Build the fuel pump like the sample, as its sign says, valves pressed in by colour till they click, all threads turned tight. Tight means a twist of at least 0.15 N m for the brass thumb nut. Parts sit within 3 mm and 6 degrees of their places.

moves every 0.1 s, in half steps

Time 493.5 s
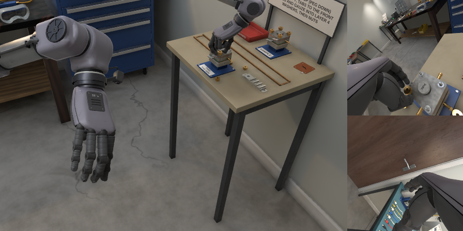C542 R456631356464587466556490418096t515488623i526605624m505606625r484606622l460602603e378603402 L549677544500600500600500507025t515473624i522434625m505433625r489460566l473462560e500601553

L500476502500498500500
L502478504500492500500
L509482509500474500500
L515488515500454500500
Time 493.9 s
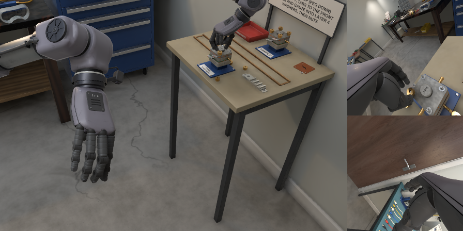C542 R456631356464587466556490418096t515488623i526605624m505606625r484606622l460602603e378603401 L549673545500600500599500515025t515473624i522434625m505433625r489460566l473462560e501599558

L522492520500438500500
L524494522500428500500
L526494524500424500500
L526496524498424500500
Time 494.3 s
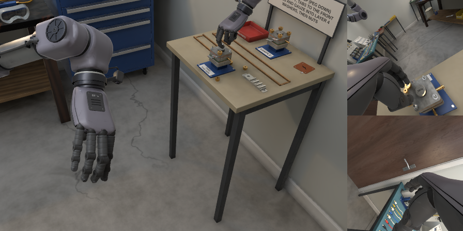C542 R456631356464587466556490418096t515488623i526605624m505606625r484606622l460602603e378603401 L554671549500600501580500560025t515473624i522434625m505433625r489460566l473462560e504591568

L524496524498424500500
L524498524500424498500
L524502524500424498500
L524506522498426498500
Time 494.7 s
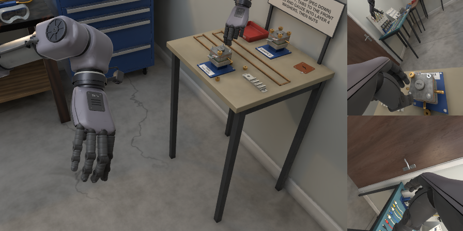C542 R456631356464587466556490418096t515488623i526605624m505606625r484606622l460602603e378603401 L559671554499600501537500593025t515473624i522434625m505433625r489460566l473462560e502583579

L526516524498424498500
L526526524500424498500
L524540522500424500500
L524550522500426500500
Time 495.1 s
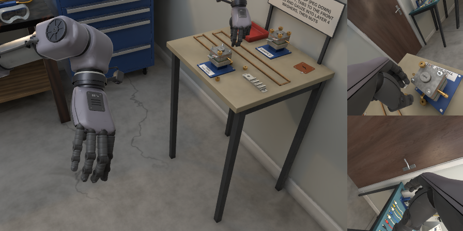C542 R456631356464587466556490418096t515488623i526605624m505606625r484606622l460602603e378603401 L565676559499600500483500599025t515473624i522434625m505433625r489460566l473462560e499580583

L522558522500428498500
L522562520502432498500
L515550515502448498500
L511534507500466498500
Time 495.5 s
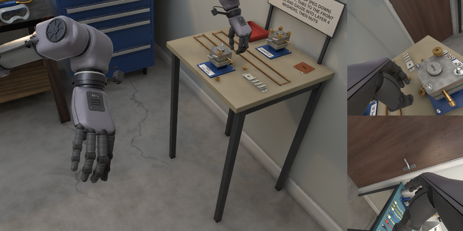C542 R456631356464587465556490418096t515488623i526605624m505606625r484606622l460602603e378603402 L569687563499600499440500580025t515473624i522434626m505433625r489460566l473462560e496586578

L504516506502484498500
hold
L500502500
hold
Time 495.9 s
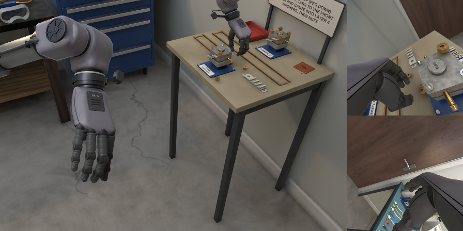C542 R456631356464587466556490418096t515488623i526605624m505606625r484606622l460602603e378603402 L569689564500600500435500576025t515473624i522434625m505433625r489460566l473462560e495588577

hold
L496508496
L491518493
L485532489
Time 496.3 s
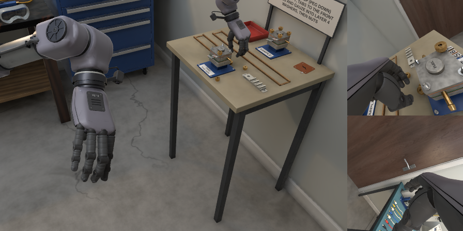C542 R456631356464587466556490418096t515488623i526605624m505606625r484606622l460602603e378603402 L569691563500600500435500576025t515473624i522434625m505433625r489460566l473462560e495589576

L483540485
L483538487
L489528493
L492518497
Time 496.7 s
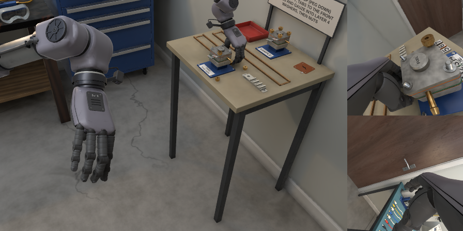C542 R456631356464587465556490418096t515488623i526605624m505606625r484606622l460602603e378603402 L566698561500600500435500576025t515473624i522434625m505433625r489460566l473462560e495593571

L492510495
hold
hold
hold
L496502498t501499501i500502500m500501500
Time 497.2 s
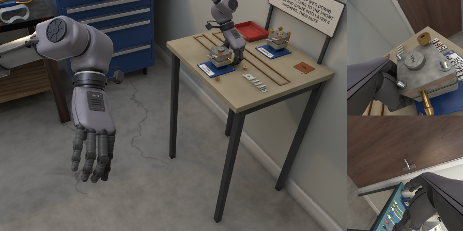C542 R456631356464587466556490418096t515488623i526605624m505606625r484606622l460602603e378603402 L565700560500600500435500576025t515473624i522434625m505433625r489460566l473462560e495594570

L496504498t500496500i499505500m500505500
Lt500495500i499506500
Lt500495500i499506500m500505500
Lt501496500i499506500m500505500
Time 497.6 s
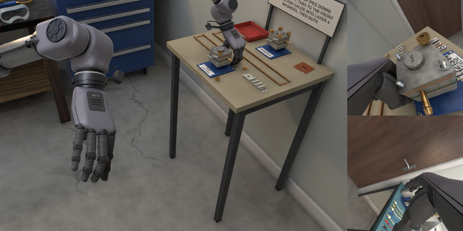C542 R456631356464587466556490418096t515488623i526605624m505606625r484606622l460602603e378603402 L564700560499600500435500576017t514470624i522438626m505438625r489460566l473462560e495594570

Lt501501500i500501500m500505500
Lm500505500
Lt501494498i500505498m500501499
Lt501486497i499508498m500502498r500500498l500500498
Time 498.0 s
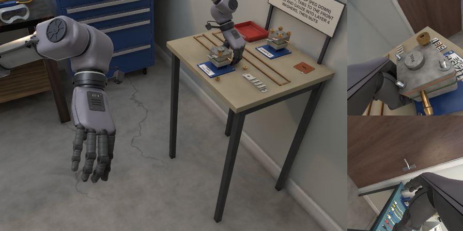C542 R456631356464587466556490418096t515488623i526605624m505606625r484606622l460602603e378603402 L565700560500600500435500576015t515471624i522440626m505442626r489460566l473462560e495594570

L500498500t502480494i499511497m500505497r500500497
L506492503t502481494m500507496l500500497
L510486505i499512496r500500497
L508476505t502486496i499511496m500506497r500500497l500500498
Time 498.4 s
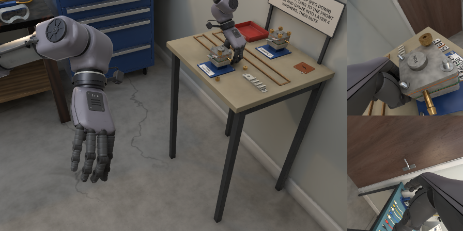C542 R456631356464587466556490418096t515488623i526605624m505606625r484606622l460602603e378603402 L565698561500600500435500576011t514467624i522441626m505441625r489460563l473462557e495593571

L504458504t502488497i499510497m500505499l500500498
L500440502r500500497l500500498
L498424502500490500500i499509497l500500498
L494414500500478500500m500504498r500499497l500499498
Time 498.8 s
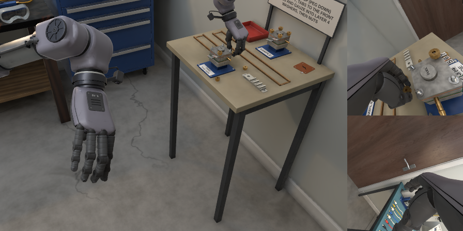C542 R456631356464587466556490418096t515488623i526605624m505606625r484606622l460602603e378603401 L566686561500600501433499574012t514468624i521441626m505442625r489460559l473462554e490585582

L490416499500470500500t502485495i499510496m500505497l500499498
L490436495498466500500t502483495i499511496m500506497r500499498l500499498
L489452493498462498500t503482494r500499499l500499498
L488466495498460498500r500499499
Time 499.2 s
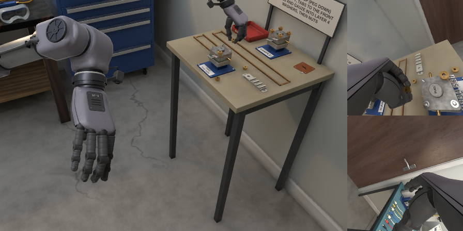C542 R456631356464587466556490418096t515488623i526605624m505606625r484606622l460602603e378603401 L564672561499600500417499556011t514468624i521441626m505442625r488459557l473461552e483574593

L486482495500454498500r500499499l500499499
L486494497500448500500t502482494r500499499l500499499
L484500497500440500500
L484502497500434498500
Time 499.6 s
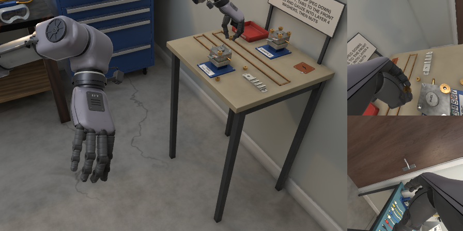C542 R456631356464587466556490418096t515488623i526605624m505606625r484606622l460602603e378603402 L560669560499600500403499523011t515468624i521441626m505442625r488457556l472460551e474577592

L482502498500426498500
L480500496500424498500
L482500496500426498500
L480500496500426500500
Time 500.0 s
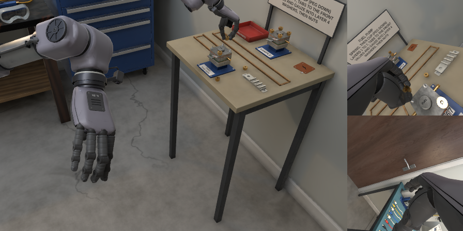C542 R456631356464587465556490418096t515488623i526605624m505606625r484606622l460602603e378603402 L556669559501600500405501470011t514467624i521441626m505442625r488457556l472460551e466586585

L480502496500426502500
L479500494500426502500
L479502494502426500500
L478502496502426500500
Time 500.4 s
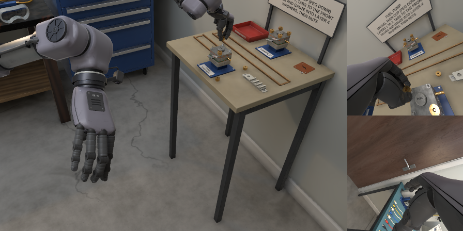C542 R456631356464587465556490418096t515488623i526605624m505606625r484606622l460602603e378603402 L552669558501600500434501425011t514467624i521441626m505442625r488457556l472460551e463597572

L480502496500428502500
L480502496500426502500
L479502494500426502500
L477504494500426502500
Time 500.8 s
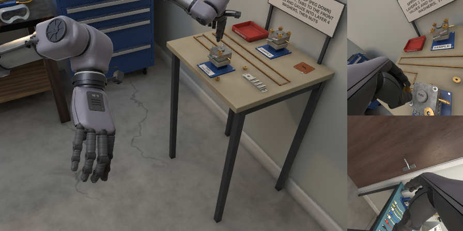C542 R456631356464587465556490418096t515488623i526605624m505606625r484606622l460602603e378603402 L547669557501600500483500402011t514467624i521441626m505442625r488457556l472460551e467604561

L480510496500428502500
L482518496500430502500
L486522497498444502500
L490520499498460502500
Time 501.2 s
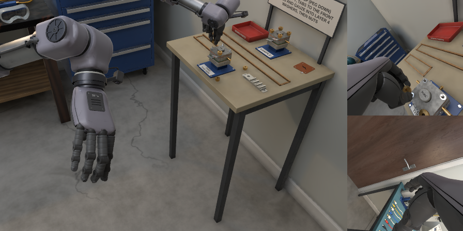C542 R456631356464587465556490418096t515488623i526605624m505606625r484606622l460602603e378603402 L543672556501600500530500405011t514467624i521441626m505442625r488457556l472460551e474607555

L494512500500476502500t501486496m500505498
Lt501487496i499510496m500504498
L498502498t501488497
Li499509497
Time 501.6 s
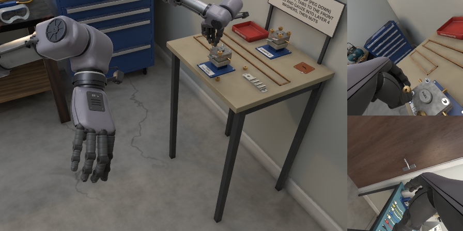C542 R456631356464587466556490418096t515488623i526605624m505606625r484606622l460602603e378603402 L542674556500600501540501408012t514468624i521441626m505442625r488457556l472460551e476607554

hold
L500502500500500498500
L500504502500500496500
L498506502500500494500
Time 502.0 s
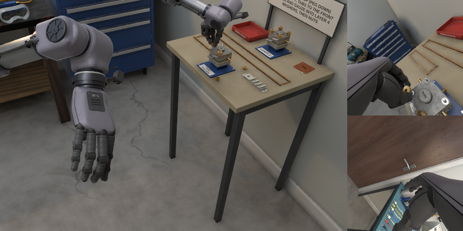C542 R456631356464587466556490418096t515488623i526605624m505606625r484606622l460602603e378603402 L542674556501600500540500408012t514468625i521441626m505442625r488457556l472460551e476607554

L498506500
hold
L502502500
L502502502
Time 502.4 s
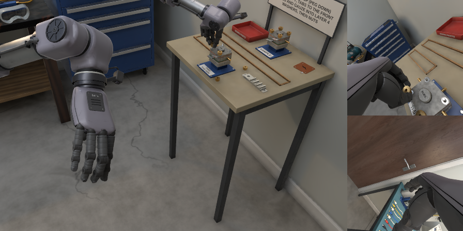C542 R456631356464587466556490418096t515488623i526605624m505606625r484606622l460602603e378603402 L542675556503600500540499408012t514468625i521441626m505442625r488457556l472460551e475607554

L500504502
hold
L498502500t502487496m500503499
L498502500
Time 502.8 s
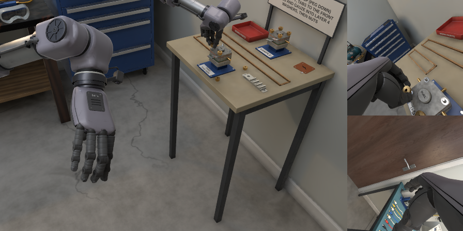C542 R456631356464587466556490418096t515488623i526605624m505606625r484606622l460602603e378603402 L542676556503600500540499408012t514468625i521441626m505442625r488457556l472460551e475607554

L498502498
L500502498
L502502498
L502502500
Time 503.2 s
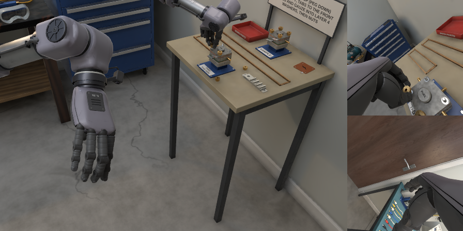C542 R456631356464587466556490418096t515488623i526605624m505606625r484606622l460602603e378603402 L542676556503600500540499408012t514468624i521441626m505441625r488457556l472460551e475607554

hold
hold
L500502500
L500504500
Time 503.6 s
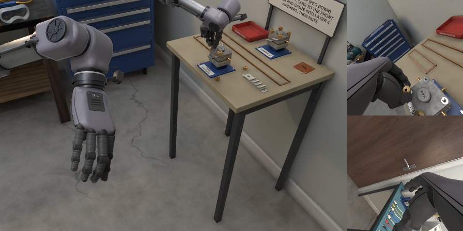C542 R456631356464587466556490418096t515488623i526605624m505606625r484606622l460602603e378603402 L542677556503600500540499408012t514468624i521441626m505441625r488457556l472460551e475607554

L500504500
L500504500500502500500
L500502500500516504500i499510496
L500502500500534506500
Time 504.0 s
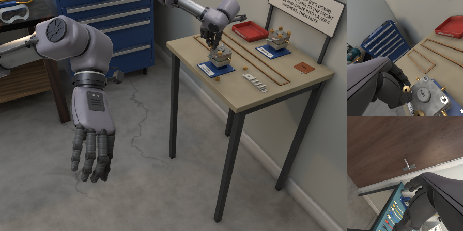C542 R456631356464587466556490418096t515488623i526605624m505606625r484606622l460602603e378603402 L542677556502600500536500407012t514468624i521441626m505441625r488457556l472460551e475607553

L500502498500568504500t501486496i499511496m500505498
L500502498500600502500t501488497i499509497m500504499
L500502498500618500500t501486496i499510497m500505498
L500502498500620500500t502484495i499511496
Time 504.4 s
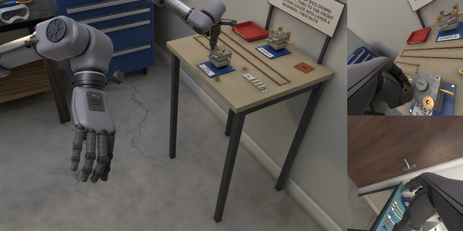C542 R456631356464587466556490418096t515488623i526605624m505606625r484606622l460602603e378603402 L543677556500600500474500403012t514468624i521442626m505441625r488457556l472460551e462605558

L498502498498620498500t502482494i499512496m500506497
L498502498498620498500
L498502498498622500500
L498502498498616500500t502483494
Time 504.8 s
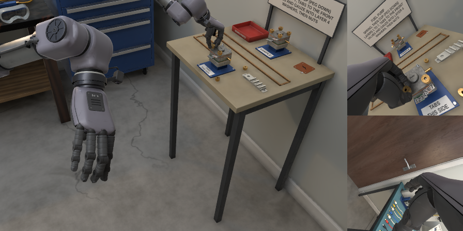C542 R456631356464587466556490418096t515488623i526605624m505606625r484606622l460602603e378603401 L542678555499600501409500458011t514468624i521442626m505442625r488457556l472460551e453593576

L498502500498608500500
L496502500498598500500
L498502500498584498500
L498500502498568498500
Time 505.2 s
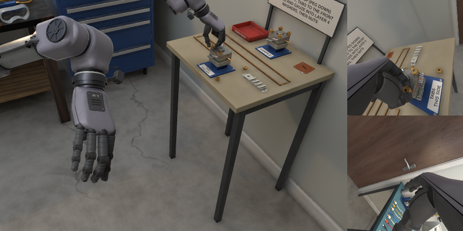C542 R456631356464587466556490418096t515488623i526605624m505606625r484606622l460602603e378603401 L542678555500600501402499521011t514468624i521442626m505442625r488457556l472460551e459582588

L498500502498556500500
L500502502500550502500
L500502502502550500500t502485495i499511496m500505498
L500502502502550500500t502483495
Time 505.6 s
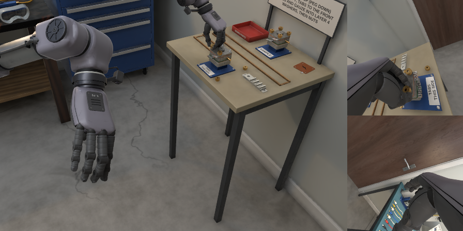C542 R456631356464587466556490418096t515488623i526605624m505606625r484606622l460602603e378603402 L542678556500600500421500562011t514468624i521442626m505442625r488457556l472460551e467575593

L498502502500550502500
L498502502500550502500
L500502502500548502500i499512495
L500502502500550502500
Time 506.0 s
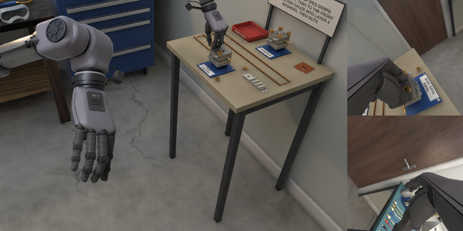C542 R456631356464587466556490418096t515488623i526605624m505606625r484606622l460602603e378603402 L542678556501600500444500583011t515467624i521442626m505442625r488457556l472460551e481568597

L500502502500570502500
L500502502500596502500
L500500502500614502500
L500500502500620500500
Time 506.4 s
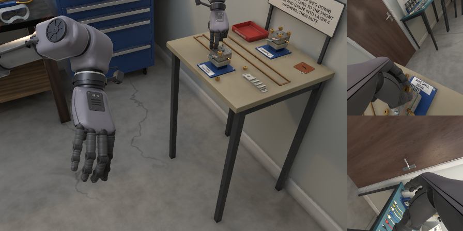C542 R456631356464587465556490418096t515488623i526605624m505606625r484606622l460602603e378604402 L542678556501600500509500600011t515467624i521442625m505442625r488457556l472460551e489574591

L502502502502620500500
L502502502502618502500t500483495
L502502502502620502500
L502502500504618502500
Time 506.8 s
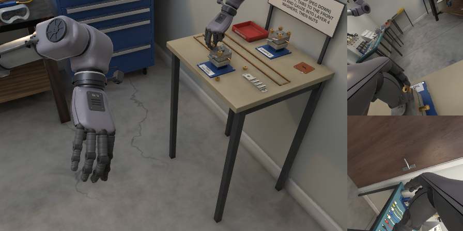C542 R456631356464587465556490418096t515488623i526605624m505606625r484606622l460602603e378604402 L542678556501600498582500558011t514467624i521442625m505441625r488457556l472460551e495589576

L504502500504618502500
L504502498504620500500
L502500498504586500500
L502500498504540502500
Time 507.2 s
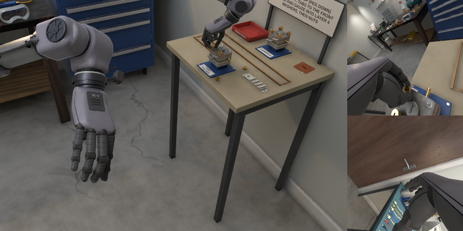C542 R456631356464587465556490418096t515488623i526605624m505606625r484606622l460602603e378604402 L542678556500600499599499484011t514467624i521441625m505441625r488457556l472460551e493600562

hold
hold
L500500498502498498500t501486495i499511496
L500498498502494498500t501493498i500505498m500503499
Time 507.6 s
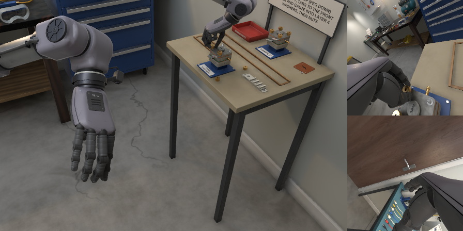C542 R456631356464587466556490418096t515488623i526605624m505606625r484606622l460602603e378603402 L542678556500600500598500480011t514467624i521441626m505441625r488457556l472460551e493601560

L500496498502488500500t500501500i500499500m500499500
L500496498500478500500
L500498500500442500500m500499500
L500498502500404500500t500501500i500500499m500499500
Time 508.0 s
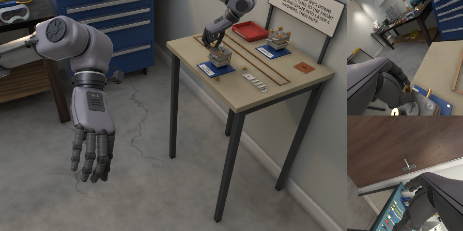C542 R456631356464587466556490418096t515488623i526605624m505606625r484606622l460602603e378603401 L542677556500600500600500502015t513469625i522439626m505440625r488457556l472460551e495598564

L500498502500386500500t500501500i500499500m500498500
L498498502500380500500t500503500i500497500m500496500
L498498500498382500500i500497500
L498498500498382500500m500498500
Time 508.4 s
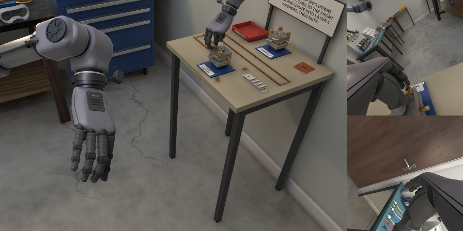C542 R456631356464587466556490418096t515488623i526605624m505606625r484606622l460602603e378603401 L542677556500600501573499569019t513471625i522437626m505437625r488457556l472460551e494585580

L498498500498382500500t501500500r500502505l500501504
L498500500498380498500r500501505l501503505
L500500500498392498500r500500506l501502506
L498500500500402500500t501499500r500501506l500501505
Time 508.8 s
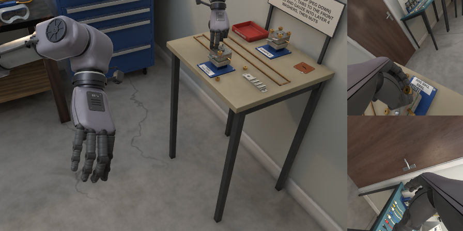C542 R456631356464587466556490418096t515488623i526605624m505606625r484606622l460602603e378603401 L542677556500600500488499599021t514471625i522435626m505435625r488459561l473462555e488570594

L498500500500416500500l500500504
L498500500500434498500
L500500498500446496500r500500502
L500500498500452498500r500500501
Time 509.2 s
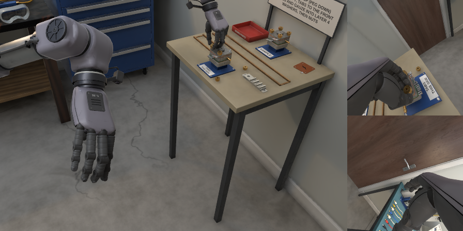C542 R456631356464587466556490418096t515488623i526605624m505606625r484606622l460602603e378603402 L542677556499600501441499581021t515471625i522435626m505435625r489460565l473462559e479568597

L498500498500452498500
L500500498500452498500
L498502498500450498500
L500502498500448498500
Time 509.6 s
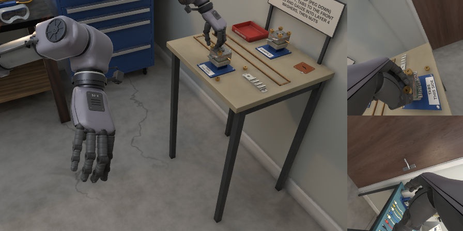C542 R456631356464587466556490418096t515488623i526605624m505606625r484606622l460602603e378603402 L542677556499600500417499555021t515471625i522435626m505435625r489460566l473462559e466576593

L500500498502448498500
L500502498502444498500
L502502498500422498500
L504500498500400498500
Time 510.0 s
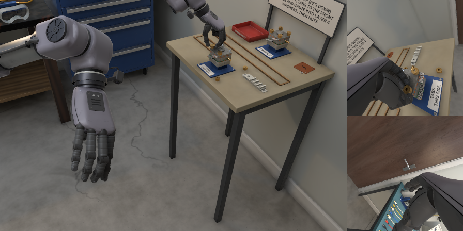C542 R456631356464587466556490418096t515488623i526605624m505606625r484606622l460602603e378603402 L542677556499600500401499513021t515471625i522435626m505435625r489460566l473462559e457583587

L504500498500386498500
L504500500500382498500
L502500500500380500500
L502500500502384502500
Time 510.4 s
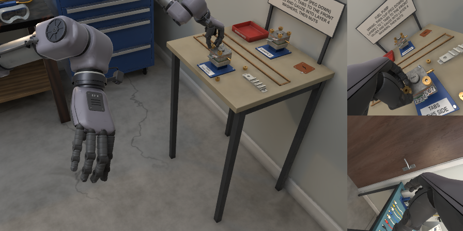C542 R456631356464587465556490418096t515488623i526605624m505606625r484606622l460602603e378603402 L542677556501600499418500443021t515471625i522435626m505435625r489460566l473462559e454597571

L500500500502382502500
L502500498500382502500
L500502500500382502500
L502502502500380502500
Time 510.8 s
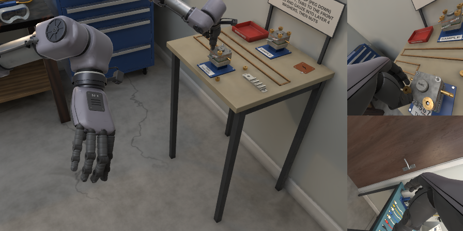C542 R456631356464587465556490418096t515488623i526605624m505606625r484606622l460602603e378603402 L543677556501600499499499400021t515471625i522435626m505435625r489460566l473462559e467607556

L500502502500380502500
L500500502500386504500
L500498500500424504500
hold
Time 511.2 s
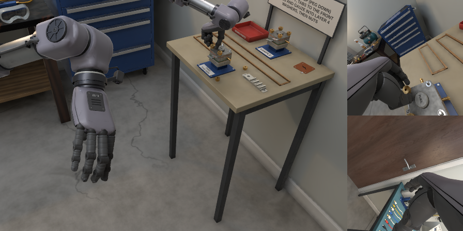C542 R456631356464587466556490418096t515488623i526605624m505606625r484606622l460602603e378603402 L543677556501600501567500426021t515471625i522435626m505435625r489460566l473462559e483606553

hold
hold
L500500500500508500500t500497500i500502500m500502500
L498500498500522500500t500494500i499506500m500505500
